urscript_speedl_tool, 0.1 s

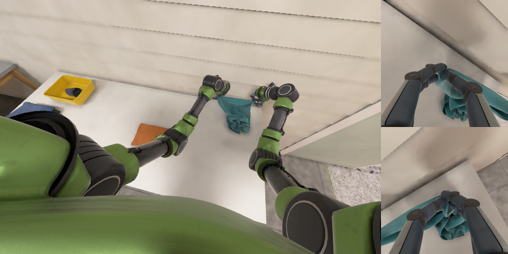R 419 647 550, 8 92 38, 79 17 -58, 0, tips 0 -3 146, 12 2 147, -12 12 147. L 192 648 595, 7 92 37, 96 -17 23, 0, tips 0 3 145, 12 -8 148, -12 -18 145. Base. Camera 1610, 0 88 48, 100 0 0

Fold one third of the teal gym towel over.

speedl(in_tool([0.023, -0.033, -0.130, 0.06, 0.15, -0.07]), a=5) # right
rq_move(255) # right
set_thumb([0.000, 0.000, 0.000]) # right
set_index([0.000, 0.000, 0.000]) # right
set_middle([0.000, 0.000, 0.000]) # right
speedl(in_tool([0.045, -0.005, -0.130, -0.07, 0.17, 0.08]), a=5) # left
rq_move(255) # left
set_thumb([0.000, 0.000, 0.000]) # left
set_index([0.000, 0.000, 0.000]) # left
set_middle([0.000, 0.000, 0.000]) # left
set_base([0.000, 0.000, 0.00])
